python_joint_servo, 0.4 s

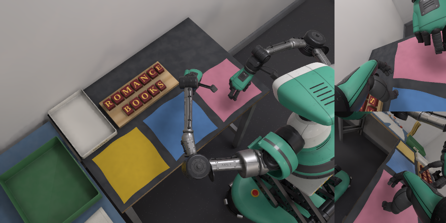R joints 100 32 -64 117 95 -75 -6, 421 48 70, -1 0 -100, 1 100 0, 50, tips 15 15 124, 23 79 125, 6 80 125, -10 40 66, -22 39 60. L joints 127 64 -89 104 109 -68 -17, 565 192 111, 2 4 -100, -54 84 2, 50, tips 15 -15 124, 24 -79 126, 6 -79 125, -10 -40 66, -22 -39 60. Torso joints 89. Base. Camera -4 769 1520, 36 -26 -90, -64 -76 -4
right.servo_j([1.739, 0.566, -1.124, 2.044, 1.658, -1.310, -0.107])
right.gripper.move(0.050)
right.move_thumb(0.015, 0.015, 0.124)
right.move_index(0.023, 0.079, 0.125)
right.move_middle(0.006, 0.080, 0.125)
right.move_ring(-0.010, 0.040, 0.066)
right.move_little(-0.022, 0.039, 0.060)
left.servo_j([2.216, 1.111, -1.549, 1.813, 1.901, -1.193, -0.293])
left.gripper.move(0.050)
left.move_thumb(0.015, -0.015, 0.124)
left.move_index(0.024, -0.079, 0.126)
left.move_middle(0.006, -0.079, 0.125)
left.move_ring(-0.010, -0.040, 0.066)
left.move_little(-0.022, -0.039, 0.060)
torso.move(0.089)
base.move(0.000, 0.000, 0.000)

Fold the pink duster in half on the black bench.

right.servo_j([1.732, 0.578, -1.150, 2.057, 1.643, -1.284, -0.111])
right.move_middle(0.006, 0.079, 0.126)
right.move_ring(-0.010, 0.040, 0.067)
right.move_little(-0.021, 0.039, 0.060)
left.servo_j([2.193, 0.938, -1.560, 1.686, 2.026, -1.190, -0.500])
left.gripper.move(0.049)
left.move_ring(-0.009, -0.040, 0.066)
left.move_little(-0.021, -0.039, 0.060)
torso.move(0.088)
